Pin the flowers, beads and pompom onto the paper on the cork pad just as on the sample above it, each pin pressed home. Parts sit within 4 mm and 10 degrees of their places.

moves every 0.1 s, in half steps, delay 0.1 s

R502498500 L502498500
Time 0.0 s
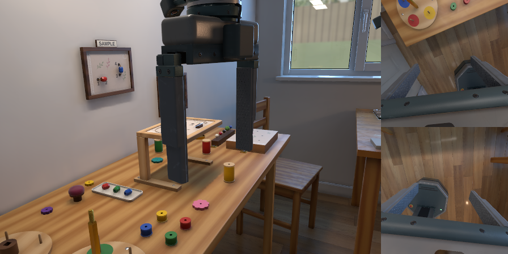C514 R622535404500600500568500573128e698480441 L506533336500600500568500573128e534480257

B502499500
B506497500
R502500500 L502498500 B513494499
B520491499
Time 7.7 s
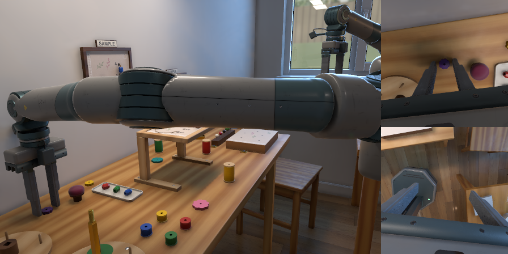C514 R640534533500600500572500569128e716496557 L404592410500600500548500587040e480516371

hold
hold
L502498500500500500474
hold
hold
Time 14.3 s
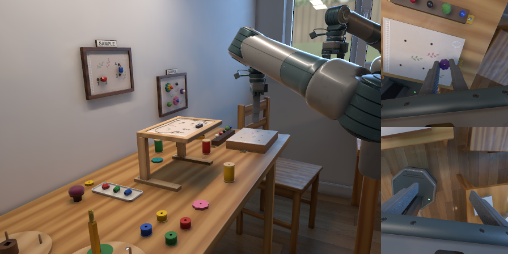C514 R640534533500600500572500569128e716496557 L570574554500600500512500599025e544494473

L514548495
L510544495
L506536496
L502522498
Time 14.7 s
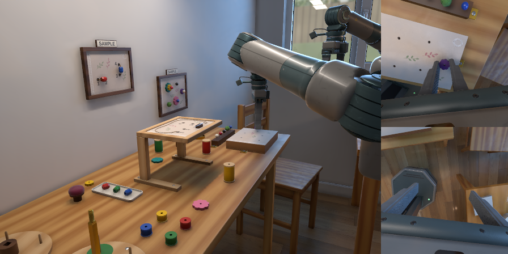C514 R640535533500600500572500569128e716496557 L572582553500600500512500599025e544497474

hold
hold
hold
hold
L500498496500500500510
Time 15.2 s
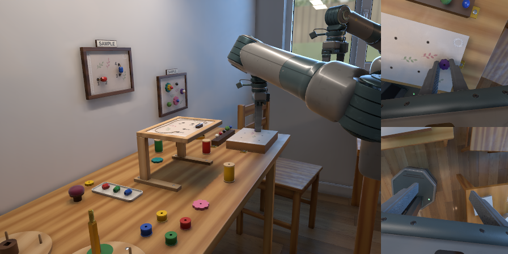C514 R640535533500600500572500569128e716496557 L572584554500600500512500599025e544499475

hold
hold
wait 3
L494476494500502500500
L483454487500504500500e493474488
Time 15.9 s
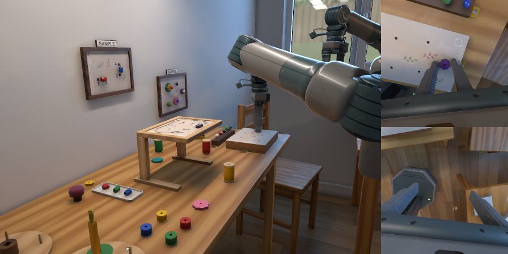C514 R640535533500600500572500569128e716496557 L572584553500600500512500599035e544499475

L452440471500510500500e466460470
L422438451500516500521e436458452
L395442437500522500500e413462438
L383446430500524498500e407466429
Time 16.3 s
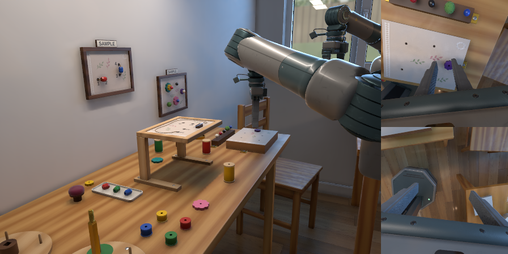C514 R640534533500600500572500569128e716495557 L567577550499600500516500599040e539494471

L379448429500526498500e408470424
L376448427500526500500e412474422
L376446427500526500500e418478422
L376448427500526500500e424480421
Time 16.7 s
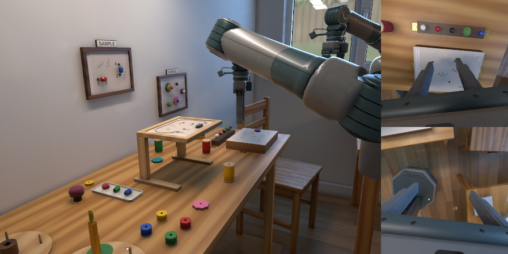C514 R640535533500600500572500569128e716496557 L548569540500600500529500596056e524488458

L376448427498526500500
L376448427498526500500
L376448425498526500500
L376448427500526500500
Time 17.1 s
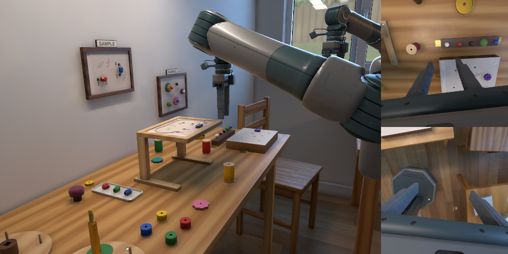C514 R640534533500600500572500569128e716496556 L529561529500600500543500591056e512485445

L376450427500526500500e449494426
L374452427500526502500e455494427
L374456425500526502500e459496431
L372460425500526502500e461502435
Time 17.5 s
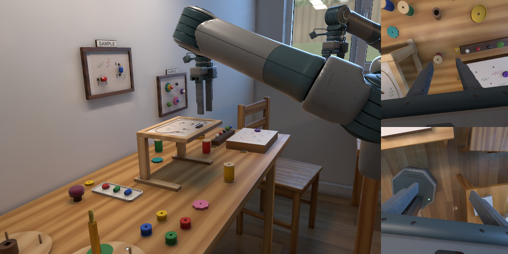C514 R640534533500600500572500569128e716496556 L509553518501600500555499584056e503483432

L372470423500526500500e461510439
L372482425500526500500e464516442
L376510427498524500500e464530450
L385540432498524502500e465540454
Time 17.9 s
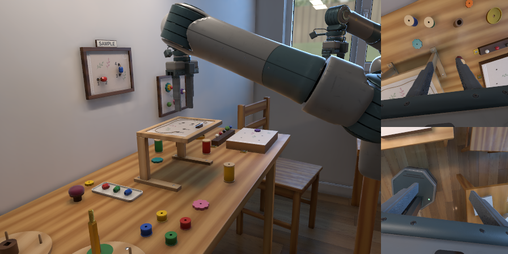C514 R640534533500600500572500569128e716496556 L489548507501600500566499575056e497484421

L406578443498520502500e465552462
L425606455500516502500
L441622464500512500500
L450624470500510500500
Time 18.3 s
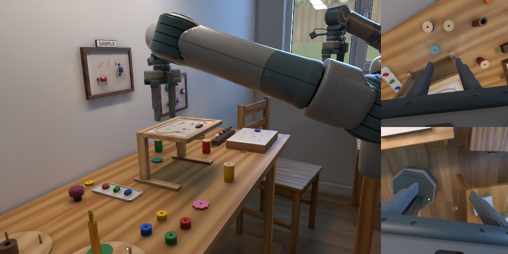C514 R640535533500600500572500569128e716496556 L473557497500600500575500567056e491491414

L462608475
L475584482e487542493
L489552489e494524498
L496524494502502502500
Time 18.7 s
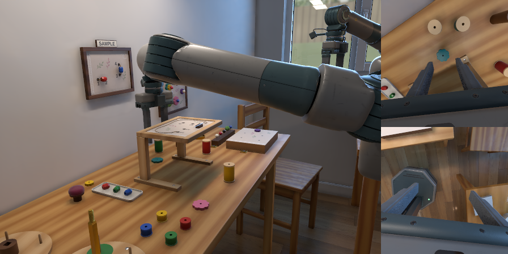C514 R640534533500600500572500569128e716496556 L466575493501600500577500563056e487501411

hold
hold
L500500498500500500500
hold
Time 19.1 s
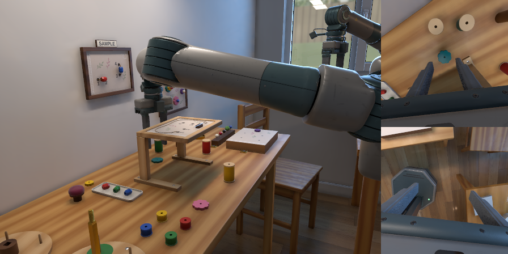C514 R640534533500600500572500569128e716496556 L466578493500600500578500563056e486502410

hold
L500516500
L500534500
L500554500
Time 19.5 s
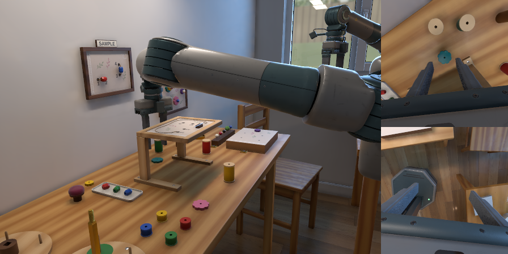C514 R640534533500600500572500569128e716496556 L466579493500600500578500563056e486502410

L500562500
L500560498
L500554498
L500536498
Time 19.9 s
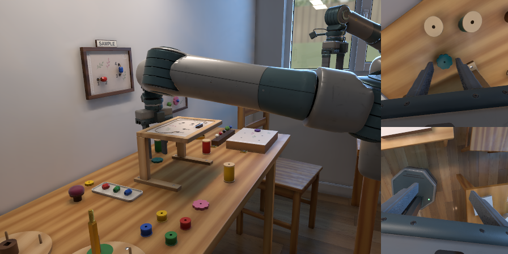C514 R640534533500600500572500569128e716496556 L465589493500600500578500563056e486507411

hold
hold
L502500498
L502498498500500500474
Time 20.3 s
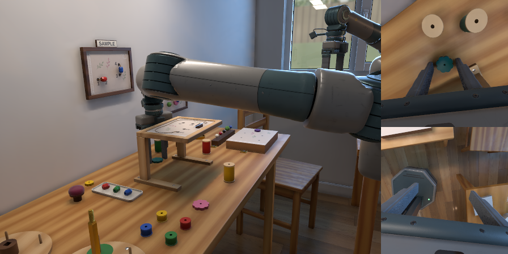C514 R640534533500600500572500569128e716496556 L465592494500600500578500563056e485510412

hold
hold
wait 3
L500474498e504484504
L500448498
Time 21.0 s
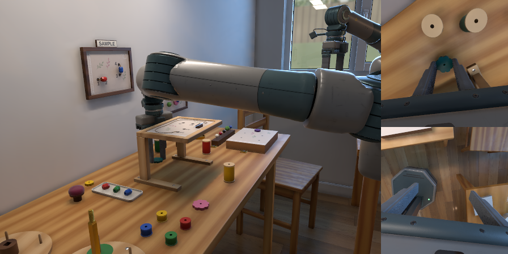C514 R640534533500600500572500569128e716496556 L466592493500600500578500563040e485510412

L502418498
L502402498
L502394496
L500392498e514450505
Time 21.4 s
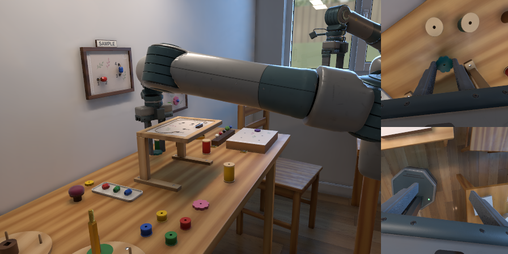C514 R640534533500600500572500569128e716496556 L466583493500600500578500563040e486505411

L502390498e517448509
L504388500e519448513
L510382501e521446513
L523382506e523446518
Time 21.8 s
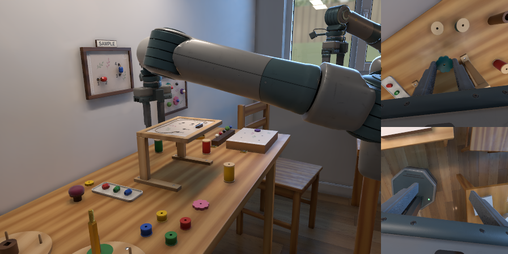C514 R640535533500600500572500569128e716496556 L466566494500600500578500563040e488496411

L552400520e528448524
L585422534
L614450546
L630474555
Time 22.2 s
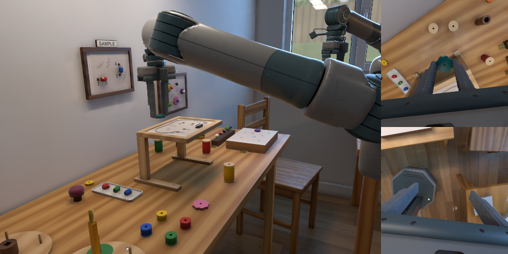C514 R640534533500600500572500569128e716496556 L472550496500600500578500563040e492488413

L637496558e530482552
L639514558e530488558
L636532556e530496560
L634548554e529506562
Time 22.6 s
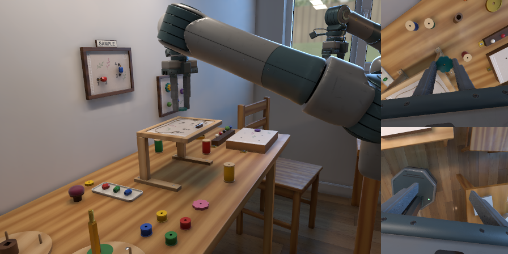C514 R640534533500600500572500569128e716496556 L492548505499600500578501563040e496484420

L630560553500502498500e529518568
L628566553e533520574
L628566553
L628566553
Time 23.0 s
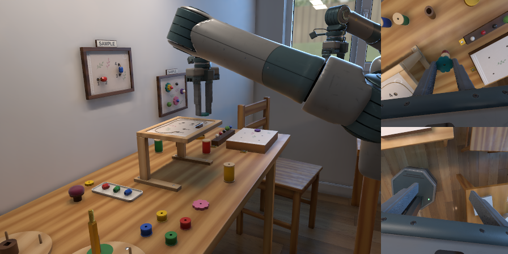C514 R640535533500600500572500569128e716496556 L513556514500600499578501562040e501485430

L628566553
L626568551e550528581
L624566551e556528582
L616566548e558530578
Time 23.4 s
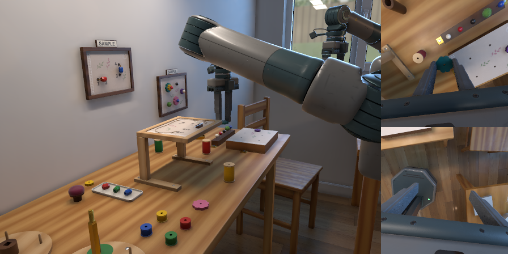C514 R640535533500600500572500569128e716496556 L533567523500600499578501562040e508489443

L593562537
L564556523
L533540512
hold
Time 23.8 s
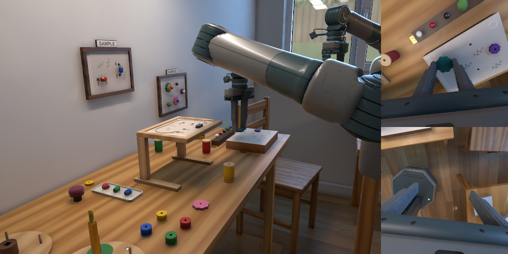C514 R640535533500600500572500569128e716496557 L547576530500600499578501562040e516493453

L504506500502502500500
hold
hold
hold
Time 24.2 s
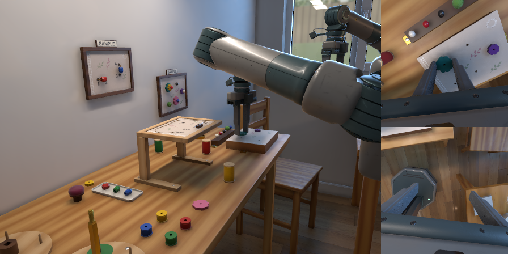C514 R640534533500600500572500569128e716496557 L550580531500600500579500562040e516494455

L500506496
L500516496
L500520496
L500520498
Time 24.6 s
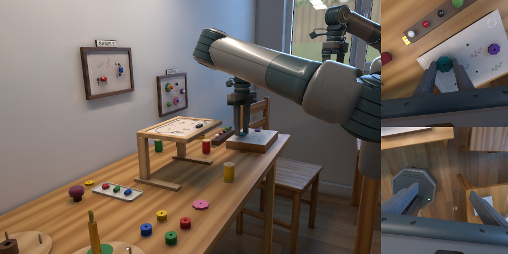C514 R640534533500600500572500569128e716496557 L550581531500600500579500561040e516495455

hold
hold
hold
hold
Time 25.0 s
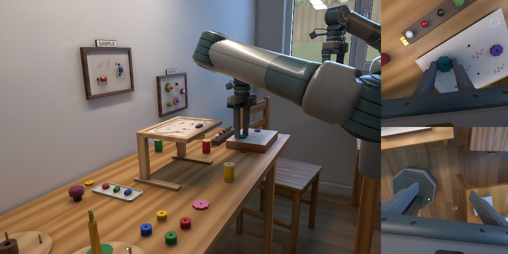C514 R640535533500600500572500569128e716496557 L550583531500600500579500561040e516497455

L500498496500500500511
hold
hold
L500498498
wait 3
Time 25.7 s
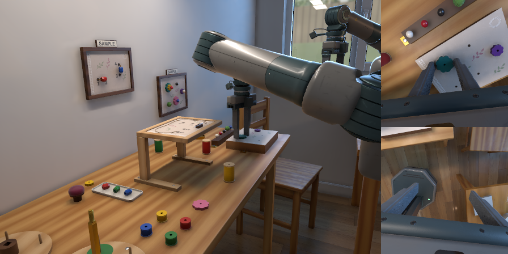C514 R640535533500600500572500569128e716496557 L550583531500600500579500561051e516497455

L496476494
L485452487500498500500
L460430471502496500500e479460463
L430422453500492500489e464454440
L407420439500492500500e450454423
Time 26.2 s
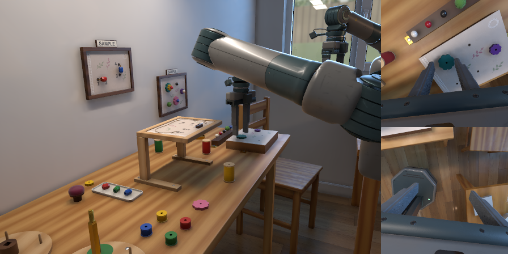C514 R640535533500600500572500569128e716496556 L548578530500600500578500562051e515494453

L395420431500490500500e446462416
L393420430500490500500e447464412
L391420428500490500500e451468411
L391420428500490500500e458470413
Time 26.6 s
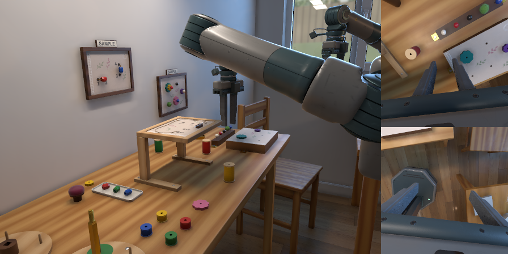C514 R640534533500600500572500569128e716496557 L535568522500600500576500565040e506487440

L390422426498490500500e462474415
L388428426498490500500e466480416
L384436424498490500500e466486418
L380450420500488500500e466494418
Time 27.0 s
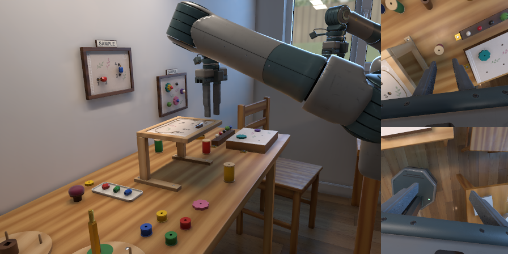C514 R640535533500600500572500569128e716496556 L516554509500600500572500570040e500482425

L378464419500488502500e466502418
L376480417500488502500e466510422
L374488417500488502500e467518426
L372494417500488500500e469520430
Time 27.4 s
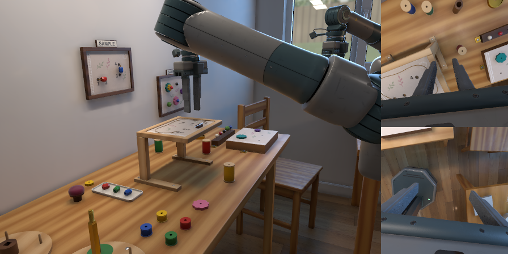C514 R640535533500600500572500569128e716496556 L497548497500600500567500574040e494481412

L372498415498488500500e473522434
L372504415498488500500e476524440
L374512415498488500500e478526445
L376524417500488502500e478532449
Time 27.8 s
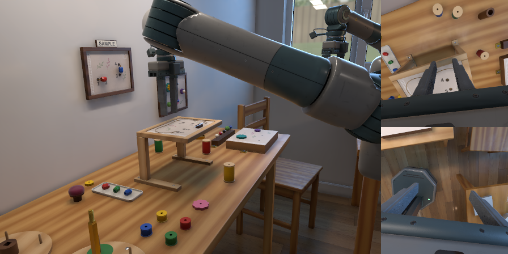C514 R640534533500600500572500569128e716496556 L479547486500600500563500578040e490484400

L378538421500488502500e479538455
L382550422500490502500e479542461
L384560424500490500500e480546469
L386566426500490502500e482546473
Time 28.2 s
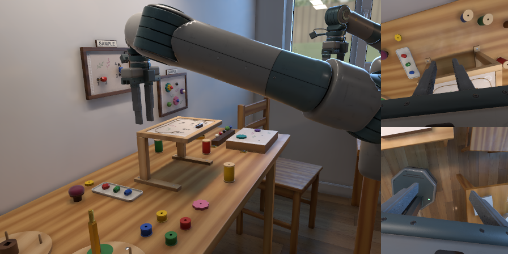C514 R640535533500600500572500569128e716496556 L460551474500600500558500582040e486489392

L386568426500490502500e483550481
L388570426500490502500e483552489
L388570426500490502500e486552495
L391570428500490502500e488548505
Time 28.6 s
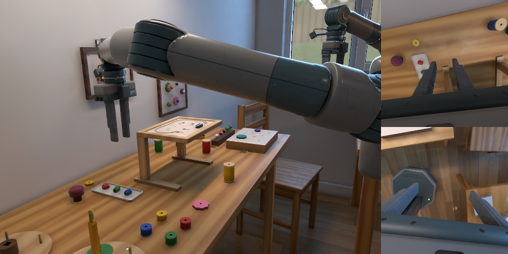C514 R640534533500600500572500569128e716496556 L442561462501600500553500585040e483497388

L397566431500490502500
L418560444500492502500
L443552460500494502500
L470536478
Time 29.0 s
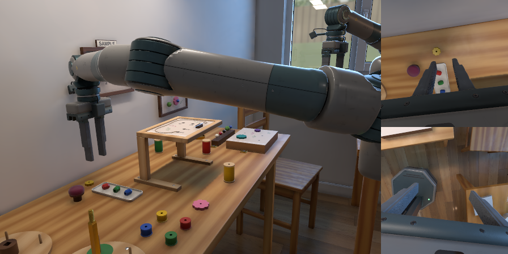C514 R640534533500600500572500569128e716496556 L423574450501600500548499588040e482504388

L487518489
hold
L500498498
hold
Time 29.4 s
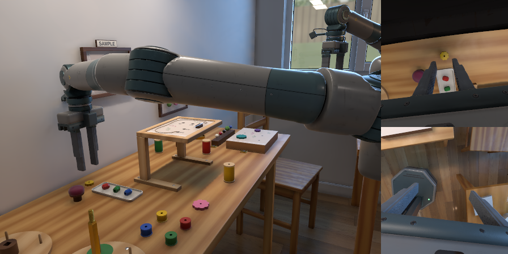C514 R640534533500600500572500569128e716496556 L419578448500600500547500588040e481507388

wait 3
L504498500
L504498502
hold
hold
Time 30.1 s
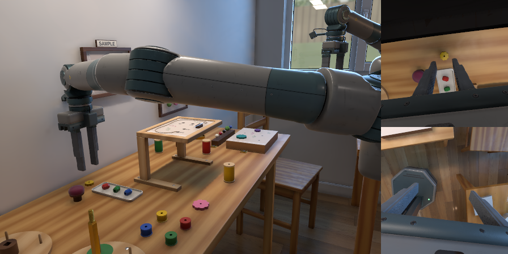C514 R640534533500600500572500569128e716496556 L419578448500600500547500588040e481507388

hold
hold
L500514500
L496532500498502500500
L494554500
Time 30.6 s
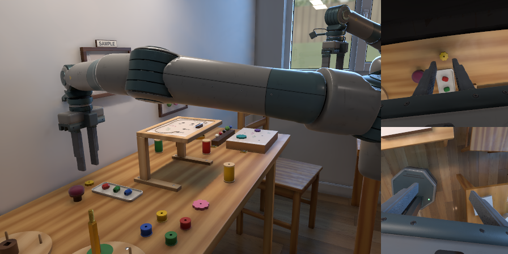C514 R640534533500600500572500569128e716496556 L419579448500600500547500588040e481508389

L494566500498504500500
L496564500
L500554500
L502532500
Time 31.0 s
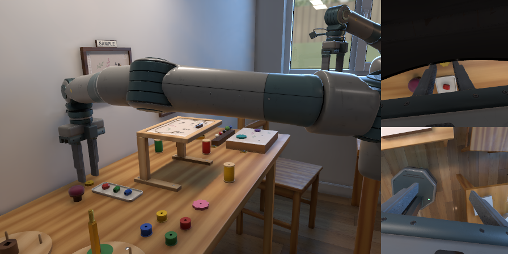C514 R640534533500600500572500569128e716496556 L418589449500600499549501587040e481513391

L502516500
hold
hold
hold
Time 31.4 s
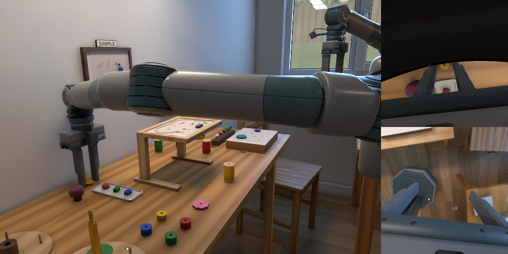C514 R640534533500600500572500569128e716496556 L418592449500600499549501587040e480515391

L502498498500500500474
hold
hold
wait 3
L504472500
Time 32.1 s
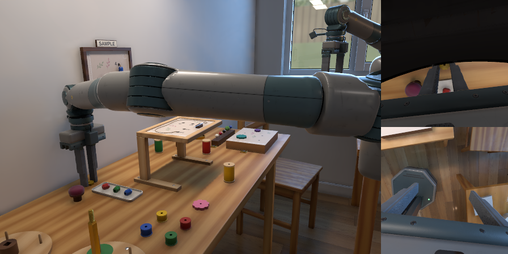C514 R640534533500600500572500569128e716496556 L418593449500600499549501587025e480515391

L510444505e504472506
L529410516502498500500e506448498
L552392530500496500500
L577390545500494500500
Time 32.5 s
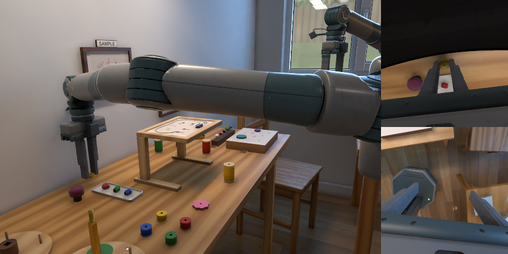C514 R640534533500600500572500569128e716496556 L420584450500600500548500588025e481511390

L594398555500492500500
L607408562500490498500e514442503
L615416568500490498500e517442511
L619418570500490498500
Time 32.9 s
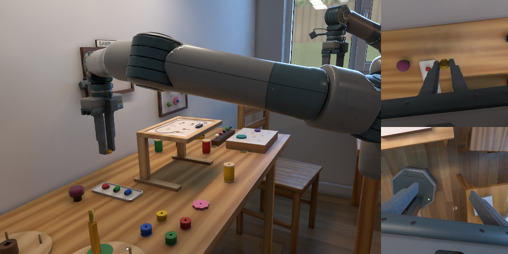C514 R640534533500600500572500569128e716496556 L434569459499600500544501590025e482501388

L619420572500490498500
L619422572500490498500
L619424570500490498500e523450538
L621430571502490500500e523450544
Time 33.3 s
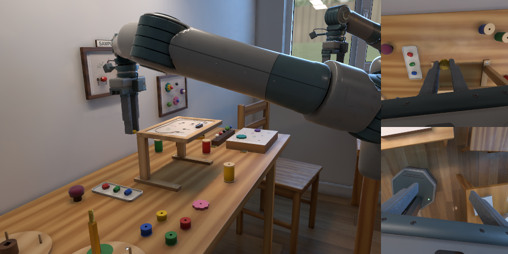C514 R640534533500600500572500569128e716496556 L452557470500600499539501592025e485493391

L626440573500490500500e528452550
L630456577500490500500e528460554
L632472579500490498500e529466564
L634486581502490498500e529472568
